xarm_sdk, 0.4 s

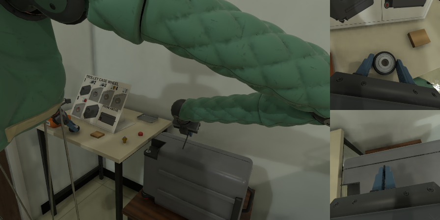R 611 -406 124, 64 -10 -77, -15 -99 0, 4. L 590 246 29, 47 -39 -79, -64 -77 0, 57. Base. Camera -261 -534 559, 90 27 -35, 31 -95 7
right.set_servo_cartesian([611.4, -405.7, 123.8, -179.8, -40.0, -8.9])
right.set_gripper_position(34)
left.set_servo_cartesian([590.3, 245.6, 28.7, -179.9, -37.6, -39.9])
left.set_gripper_position(438)
base.move(0.0, 0.0, 0.0)

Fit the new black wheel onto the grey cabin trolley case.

right.set_servo_cartesian([611.3, -406.0, 123.9, -179.8, -40.0, -8.9])
right.set_gripper_position(3)
left.set_servo_cartesian([589.2, 192.1, 81.3, -180.1, -37.8, -44.4])
left.set_gripper_position(364)
